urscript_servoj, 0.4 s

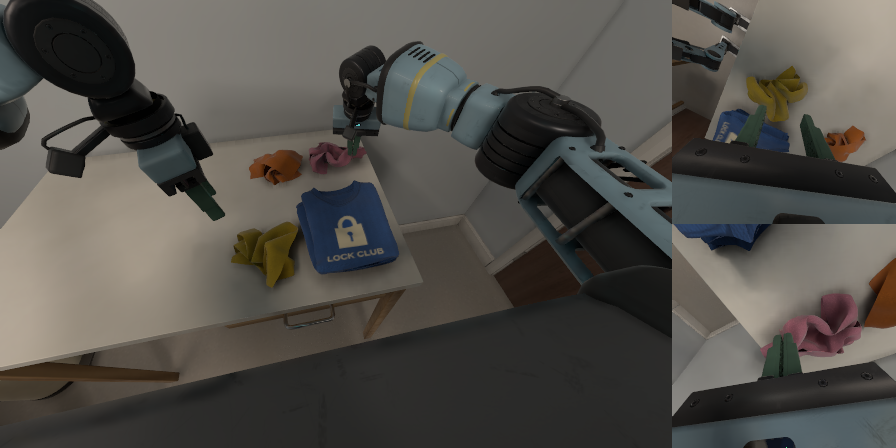R joints 116 16 -88 50 -99 81 -132, 704 -165 895, 19 -1 -98, 22 97 4, 2. L joints 141 37 -102 107 110 -82 -2, 471 137 1007, -1 -9 -100, 94 35 -4, 49. Torso joints 388. Base. Head -11 54. Camera 192 -15 1281, 57 -12 -81, -20 -98 0
servoj([2.0164, 0.2755, -1.5358, 0.8811, -1.7329, 1.4075, -2.3009]) # right
rq_move(250) # right
servoj([2.4601, 0.6493, -1.7799, 1.8720, 1.9272, -1.4312, -0.0353]) # left
rq_move(142) # left
set_torso([0.388])
set_base([0.000, 0.000, 0.0000])
set_head([-0.2003, 0.9479])

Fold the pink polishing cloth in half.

servoj([2.1193, 0.2894, -1.5009, 0.9461, -1.7378, 1.4658, -2.0373]) # right
rq_move(249) # right
set_base([0.000, 0.000, -0.0001])
